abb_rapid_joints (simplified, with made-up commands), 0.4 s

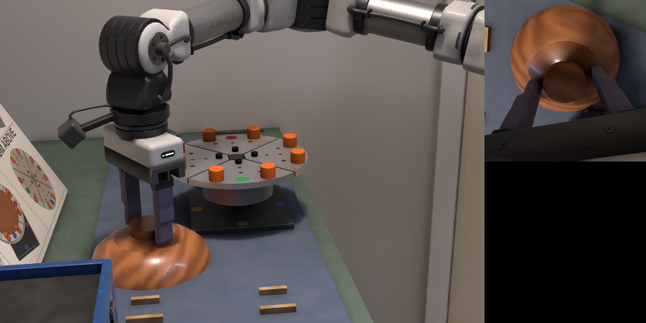R joints 33 100 -92 94 -81 87 20, 763 137 59, 1 0 -100, 66 -75 0, 62. Torso joints 571. Camera 589 959 446, 6 -94 -35, -100 -6 -3
MoveAbsJ [32.7,99.9,-91.7,94.3,-80.5,87.2,19.5], v10, fine, tool0;
g_MoveTo 62.5;
Set_torso [570.9];

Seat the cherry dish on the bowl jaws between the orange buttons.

MoveAbsJ [32.7,99.9,-91.7,94.2,-80.5,87.2,19.5], v10, fine, tool0;
g_MoveTo 34.5;
